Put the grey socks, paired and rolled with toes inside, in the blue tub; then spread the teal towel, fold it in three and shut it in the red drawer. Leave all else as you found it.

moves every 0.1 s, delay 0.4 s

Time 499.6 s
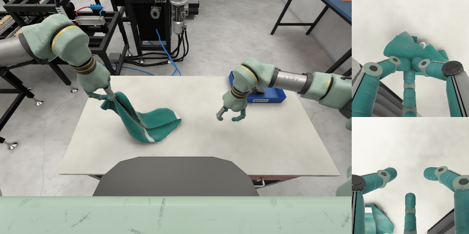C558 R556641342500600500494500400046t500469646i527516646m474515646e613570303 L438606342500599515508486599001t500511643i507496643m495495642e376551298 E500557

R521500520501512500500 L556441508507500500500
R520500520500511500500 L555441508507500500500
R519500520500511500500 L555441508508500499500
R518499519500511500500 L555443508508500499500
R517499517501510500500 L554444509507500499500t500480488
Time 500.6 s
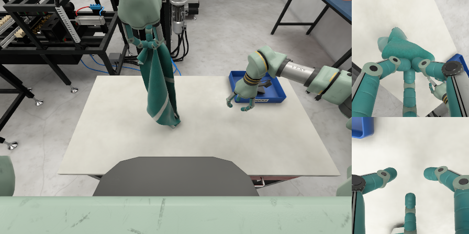C558 R571642358500600500465500407046t500469646i527516646m474515646e613570302 L482560351500594534508467594001t500511644i507496643m495495642e412519316 E500557

L549460510506500499500
L547463509506500499500
L544466508505500499500
L539471507505500500500
L533476506
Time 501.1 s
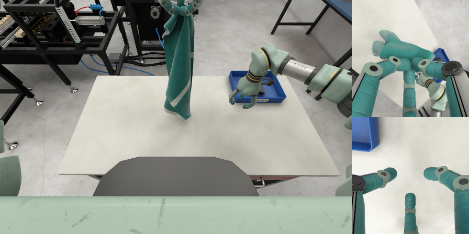C558 R574642361500600500459500409046t500469646i527516646m474515646e612570303 L504541355500591541509459591001t500511644i507496643m495495642e435505315 E500557

L526481505503501500500
L520486503
L514490501502500499500
L510494500
L506496499
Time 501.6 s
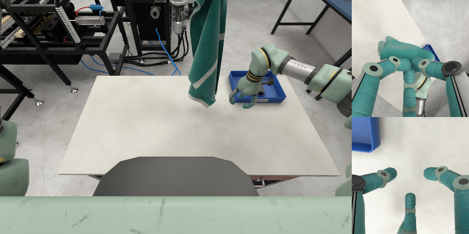C558 R574642361500600500459500409046t500469646i527516646m474515646e612570303 L520529359500589546508454588001t500511644i507496643m495495642e455497311 E500557

L504498499
hold
hold
hold
L498498498
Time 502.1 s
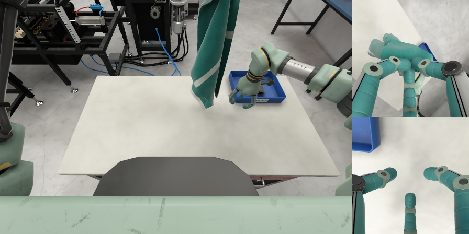C558 R574642361500600500459500409046t500469646i527516646m474515646e612570303 L526526360500588548508452588001t500511644i507496643m495495642e463496308 E500557

hold
hold
hold
hold
R498498498 L497499498
